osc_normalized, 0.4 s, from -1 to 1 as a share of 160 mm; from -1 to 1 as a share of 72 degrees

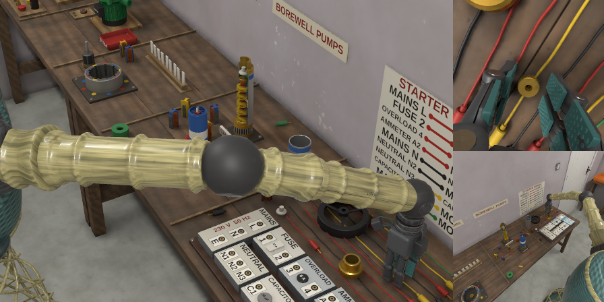R 719 -856 24, 0 0 -100, 100 0 0, 39. Base. Camera -387 -1409 1248, 56 58 -59, 72 -70 -1

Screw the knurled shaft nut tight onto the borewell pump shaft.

[0.000, 0.003, 0.006, 0.001, -0.001, 0.000, 0.99, 0.000, 0.000, 0.000]
